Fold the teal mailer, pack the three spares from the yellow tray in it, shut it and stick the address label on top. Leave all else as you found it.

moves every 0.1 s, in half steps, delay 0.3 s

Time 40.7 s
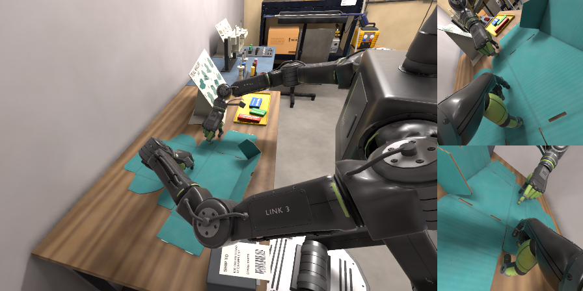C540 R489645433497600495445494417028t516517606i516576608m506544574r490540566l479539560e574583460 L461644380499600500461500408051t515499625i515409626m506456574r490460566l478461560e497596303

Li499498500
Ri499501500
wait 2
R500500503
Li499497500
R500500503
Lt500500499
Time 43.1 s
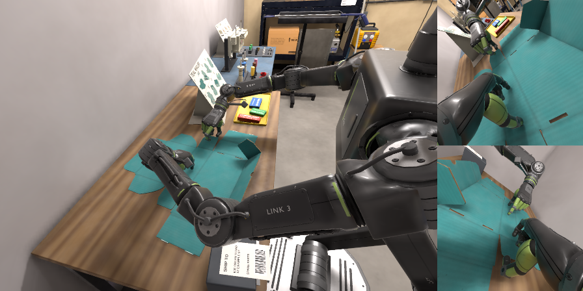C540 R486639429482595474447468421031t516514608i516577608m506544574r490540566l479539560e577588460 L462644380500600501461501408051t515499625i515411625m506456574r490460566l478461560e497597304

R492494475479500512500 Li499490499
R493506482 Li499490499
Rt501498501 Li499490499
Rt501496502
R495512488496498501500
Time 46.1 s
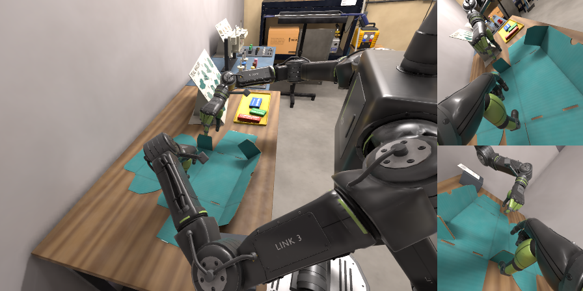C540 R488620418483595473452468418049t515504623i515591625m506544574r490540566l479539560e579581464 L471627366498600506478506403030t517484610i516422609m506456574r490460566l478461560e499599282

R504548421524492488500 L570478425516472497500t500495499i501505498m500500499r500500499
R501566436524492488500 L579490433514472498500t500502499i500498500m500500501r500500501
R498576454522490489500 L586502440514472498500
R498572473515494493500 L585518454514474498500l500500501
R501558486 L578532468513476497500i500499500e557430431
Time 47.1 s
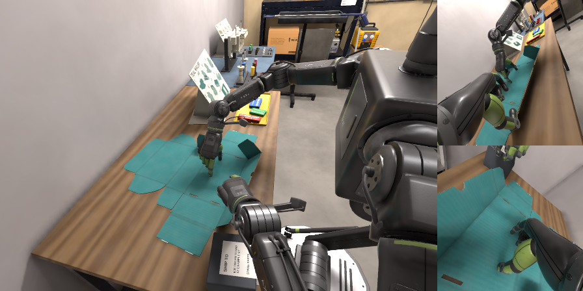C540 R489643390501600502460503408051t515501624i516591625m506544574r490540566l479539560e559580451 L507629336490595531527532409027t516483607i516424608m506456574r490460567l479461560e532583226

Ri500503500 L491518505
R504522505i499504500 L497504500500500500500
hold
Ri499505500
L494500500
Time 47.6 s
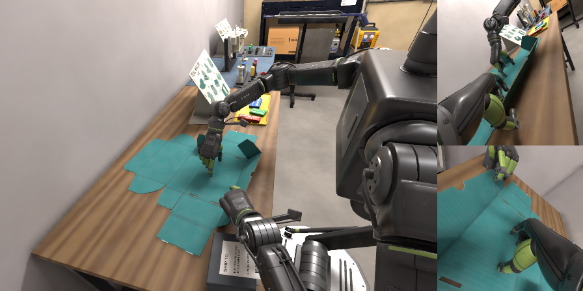C540 R489643390500600500460500408051t515501624i516590625m506544574r490540566l479539560e559581451 L507641338489594532531534411027t516483607i516424608m506456575r490460567l479461560e538594229

L486500496
Ri499505500 L469492500506506500500
Ri499506500 L447476508514514504500
L444472511517516504500
L457480511514512504500t499500500
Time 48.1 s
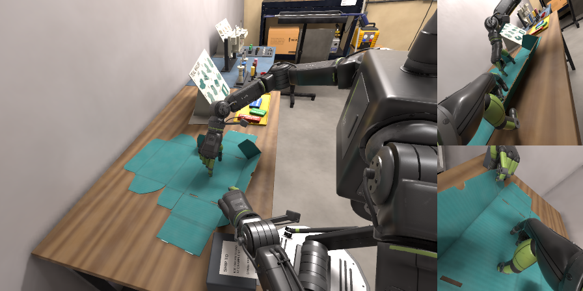C540 R490643390500600500460500408051t515501624i515590625m506544574r490540566l479539560e559581451 L505641338489594533530535411027t516483607i516424608m506456575r490460567l479461560e537593229

Ri499507499 L469488510510510502500e468476509
L472492511507510502500e478492511
L472492511507510502500
Ri499508499 L473492520511518501500t499500499
Ri499506499 L470490533514528501500
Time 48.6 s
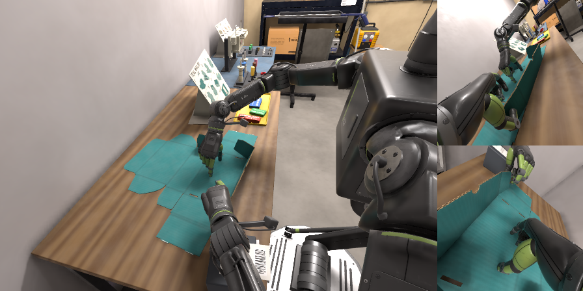C540 R490643390500600500460500408051t515501624i515591626m506544574r490540566l479539560e559581451 L493635341490589545519546413028t516483607i516424608m506456575r490460567l479461560e524583230

L479488544517534501500
L493486548518534500500
L513486549516534500500
L533486551513534500500e476534549
L552490545509532498500
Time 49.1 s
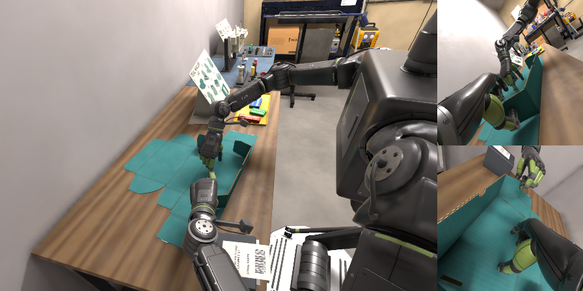C540 R489643390500600500460500408052t515501624i515592626m506544574r490540566l479539560e559581451 L488632349501582557499557418028t516483606i516424608m506456575r490460567l479461560e522595238

L567496535504528499500
L575508523498522501500
L575522515491514502500t500501500
L552520506491508502500
L518508500
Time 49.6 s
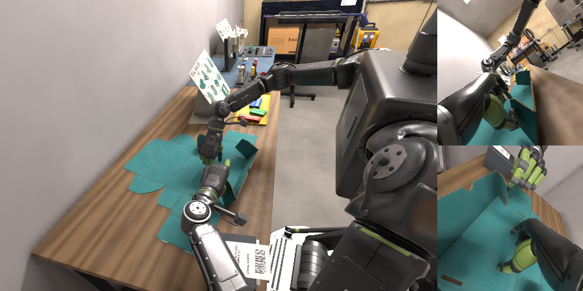C540 R489643390500600500460500408052t515501624i515593626m506544574r490540566l479539560e559581451 L501630361519577561476564427027t515483606i516424608m506456575r490460567l479461560e518604250

L476492497503500497500t501501500
L438478492507500496500
R489502512i499505499 L424478475500500500500t501500500
R469478529 L429486460488500505500e475466492
R447470545i499501499 L453498445480500507500e482454476
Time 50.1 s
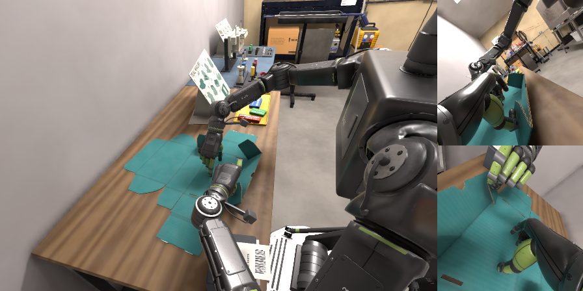C540 R490643390500600500460500408052t515501624i515593626m506544574r490540566l479539560e559581451 L506632362522579558472562426028t515483607i516424608m506456575r490460567l479461560e518605251

R440480556i501496500 L482506436474500509500
R449504554i501495501 L480504427472498511500
R463522540 L456498427474494509500
R478532524 L428502443474492509500
R491528511i500499500 L413510469474492509500
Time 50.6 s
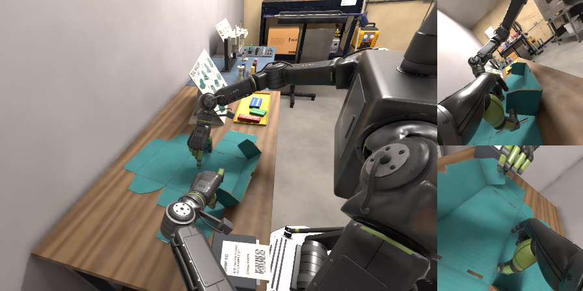C540 R478640401502600503460503408053t515501624i514596624m506544574r490540566l479539560e555579448 L493631347517588545469548418028t516483607i516424608m506456575r490460567l479461560e514596246

R499530508503500500500 L406520504472492508500
L406528535474492506500e446504575
Ri497499500 L408534552475492508500
L410536555475492511500
Ri496498500 L425544548478492508500
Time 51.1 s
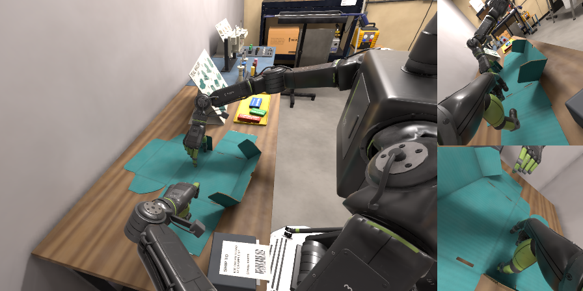C540 R473643404500600500461500408052t515501624i517593625m506544574r490540566l479539560e551581442 L471634338508597523473525407028t516483607i516424608m506456575r490460567l479461560e509591249

L446552533487494506500
Ri495498501 L467550520
Ri495497501 L485540510
L495524504
Ri495498500 L500514500498500501500
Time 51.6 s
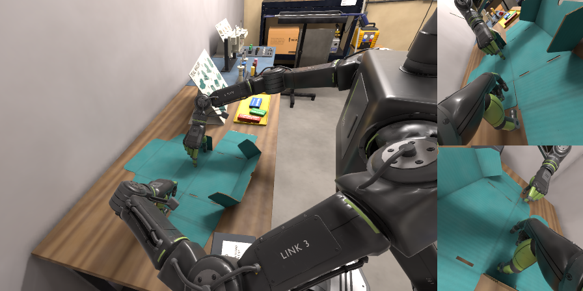C540 R473643404500600499461499408052t515501624i517593625m506544574r490540566l479539560e551582442 L452646348502600506478507403028t516483607i516424608m506456575r490460567l479461560e497592273

Ri495497500 Li499499500
hold
hold
L501512507
Ri496497499 L502508514
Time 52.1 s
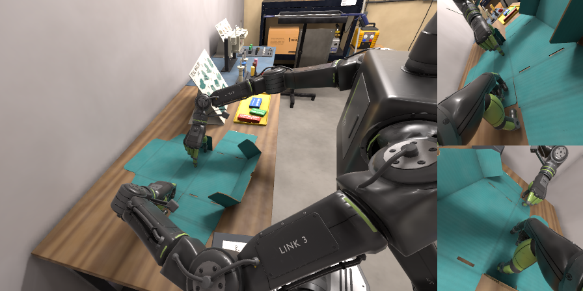C540 R474643404500600499462499408052t515501624i515592626m506544574r490540566l479539560e551582442 L450649349501600506478506403028t516483606i516424607m506456575r490460567l479461560e497594276

L507508523
L509506526502502499500i500498501
R498526507 L510502521i499498501
Ri496498500 L507496515i499498501
L506484513512500495500
R501526507 L506472513525500492500t501497499i500501500
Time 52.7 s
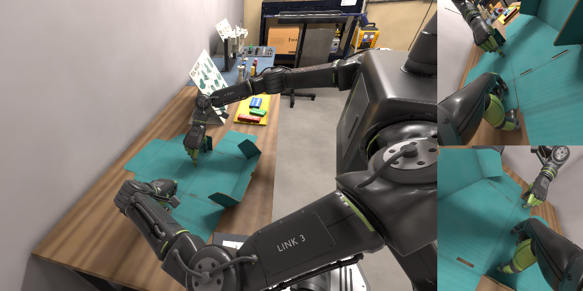C540 R473643404500600499462499408052t515501624i515592625m506544574r490540566l479539560e551582442 L451649352501600506478506403029t516484607i516424607m506456575r490460567l479461560e497594278

L506464513533500493500
Ri498500501 L509462513536500493500t501495498
L510460518538502492500e511514488
L512462524538502489500t501494497e510516497
Ri499502500 L515470527538500489500e514524501
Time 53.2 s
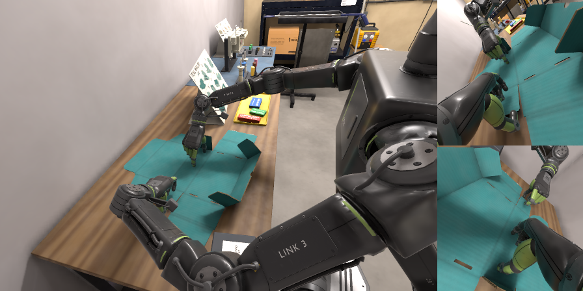C540 R473643404500600499461499408051t515501624i513591625m506544574r490540566l479539560e551582442 L452644353504598520478521405031t516486608i516423608m506456575r490460567l479461560e498595275

L515480527538500489500
Ri500502500 L512492524528502492500
hold
Ri501501500 Lt500502501
Lt500504502
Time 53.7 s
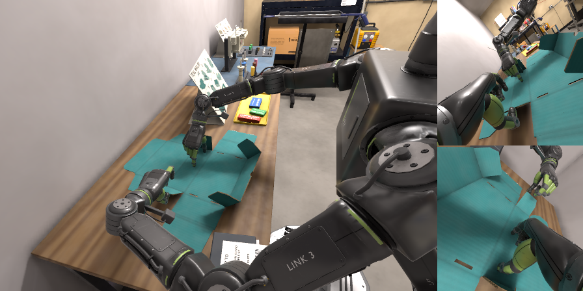C540 R473643404499600500461499408052t515501624i513591625m506544574r490540566l479539560e551582442 L453632357511585552481553417025t516480605i516423608m506456575r490460567l479461560e501600273

Lt500505502
Ri501500501 L509500523510500497500t500505502
R504524505 L517486541520500493500t500505502
L524486556520500493500
Ri501501500 L528498563513500497500t500505502
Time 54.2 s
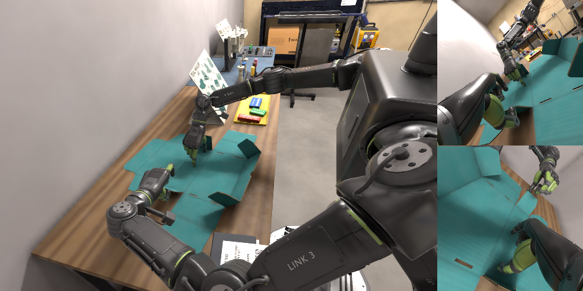C540 R473643404499600500461499408052t515501624i514592625m506544574r490540566l479539560e551582442 L454631358512582555481557420025t516480605i516423608m506456575r490460567l479461560e502600274

L528514563
L526524559t499507501
Ri501498500 L520536551497500500500t499509501
Ri501498500 L516544544493500501500e499506530
Rt500505501i500495501r500500499l500500499 L514546538488500502500t499507500
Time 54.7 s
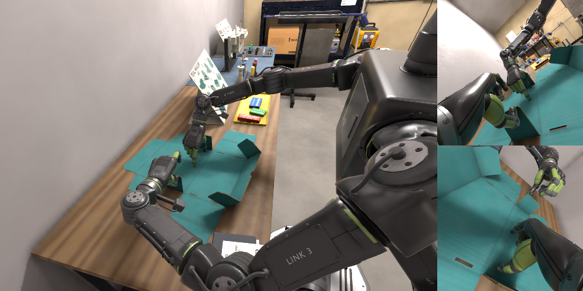C540 R473643405499600500460499408053t515501624i515594625m506544574r490540566l479539560e551581442 L459627371514575565483567427024t517479607i516423608m506456575r490460567l479461560e504605279

Rt500510500i500490501m500500497r500500497l501500498 L512548529484500503500t499503499
Rt500507500i500492501l501500497 L507536518487500503500t499501499
Rt500505500i500494501m500500497r500500497 Lt500499499
Rt500501500m500500497r500500497l501500497 L495482488t500498498
Rt500498500i500497500m500500497l500501498 L487456466503500500500t500497498
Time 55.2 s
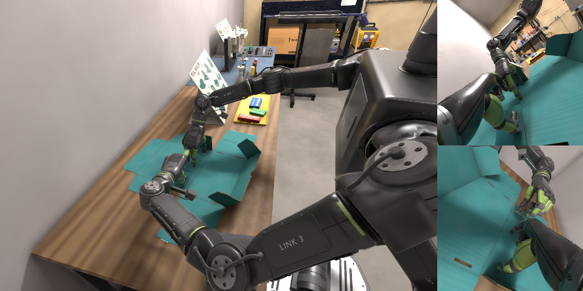C540 R472643405499600500460499408050t515503625i516593625m506544573r490540565l479539559e551581442 L463639382514580558482559422033t516488608i516423608m506456575r490460567l479461560e504607287

Rt500497500i500498500m500500498r500501499 L480450449500500500500
R508524504m500500501l500501500 L474464438493500501500t500499499
R525504492t500497500i500499501r500501501l500500501 L471484432487500503500t500499500
R547478475t500498500m500500502r500500502l500500502 L470498431481500506500t501499500e487468464
R569468455t500497500i501500501m500500505 L475498424477504507500e485460463
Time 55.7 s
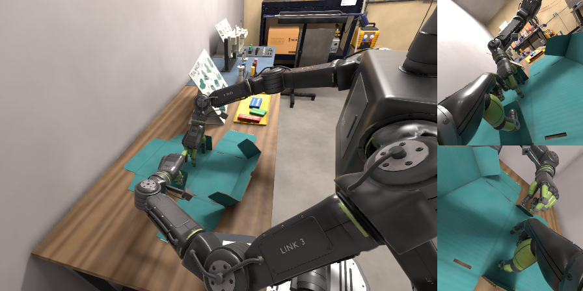C540 R472643404500600500460500408046t515507625i515592625m506544568r490540561l479540555e551581442 L461634376512582556482557420029t515484607i516423608m506456575r490460567l479461560e502604282

R584476442i500501500r500500502l500500502 L483488412475508508500
R581502444r500500502l500500502 L491486406475510508500
R566522454r500500502 L496492403474510506500
R542532472r500500502 L509508408474510506500
R521534488 L523520412475510508500
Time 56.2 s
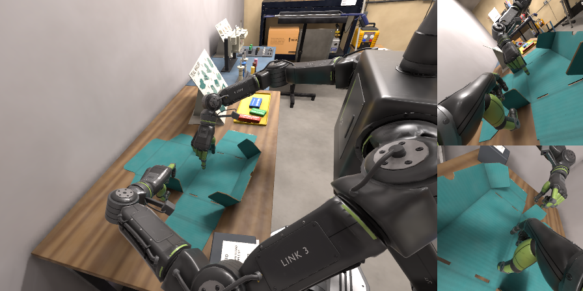C540 R485639396501600503460504408050t515502625i515592626m506544573r490540563l478540557e558578451 L453632355509591540477541412028t516483607i516423608m506456575r490460567l479461560e499595271

R512528498l501499501 L535532421475512508500
R511528501i501503500 L542540425474512506500
Ri502503500 L536550440480508504500
Ri503503500 L525554458488504505500e516498473
L513546478
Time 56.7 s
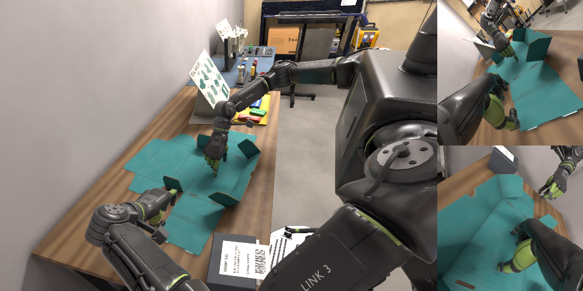C540 R495643389499600501460501409050t515502625i513590625m506544574r490540566l478540559e562580454 L457635329505599516466517408028t516483607i516423608m506456575r490460567l479461560e503589257

Ri504504500 L506536492
L503520497499502498500
Ri505505501 L502506499
hold
L502504499500500500500
